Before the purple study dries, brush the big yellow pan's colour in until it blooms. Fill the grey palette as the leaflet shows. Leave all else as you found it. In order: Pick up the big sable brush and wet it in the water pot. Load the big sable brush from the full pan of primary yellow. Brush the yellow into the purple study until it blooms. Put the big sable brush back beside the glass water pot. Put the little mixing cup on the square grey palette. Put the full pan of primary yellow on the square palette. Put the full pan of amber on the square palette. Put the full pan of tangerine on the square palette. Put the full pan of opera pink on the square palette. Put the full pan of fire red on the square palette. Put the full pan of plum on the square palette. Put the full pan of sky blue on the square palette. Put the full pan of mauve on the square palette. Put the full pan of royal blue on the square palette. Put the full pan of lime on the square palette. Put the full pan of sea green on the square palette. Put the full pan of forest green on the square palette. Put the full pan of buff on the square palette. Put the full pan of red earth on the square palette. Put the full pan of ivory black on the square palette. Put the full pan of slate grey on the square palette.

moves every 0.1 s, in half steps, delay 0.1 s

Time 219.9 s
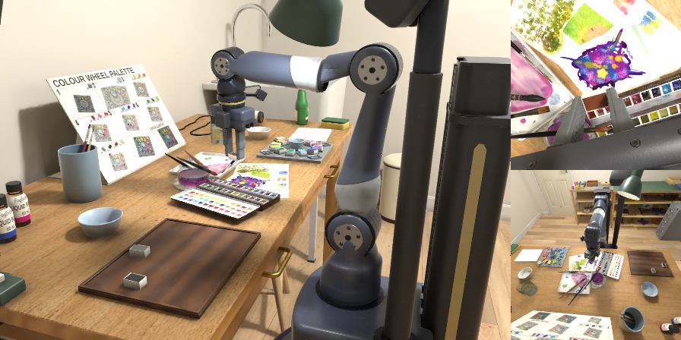C518 R488583527503600508574503433029e563524486

R560500592503510500500
R565500589504512499500
R569500588504512499500
R572500584504510499500
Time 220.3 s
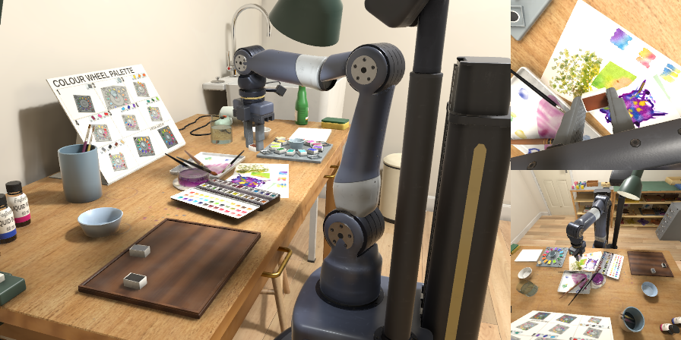C518 R502583547503600509568504427029e561524485

R575500582503510498500
R575500582503510498500
R576500583503510498500
R575498582504510499500
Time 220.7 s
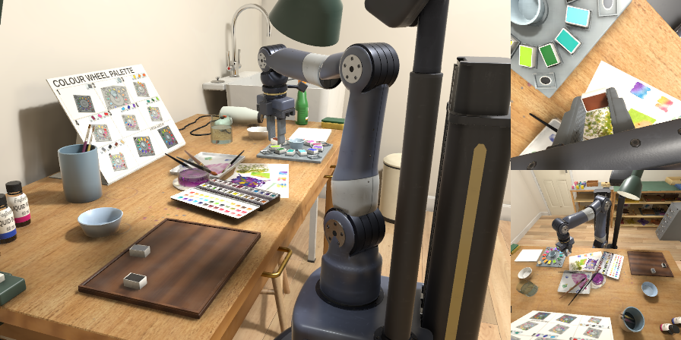C518 R518583565504599510562505422029e558524487

R577500581503512500500
R577500581502510499500
R575502582503508498500
R575506582503510498500
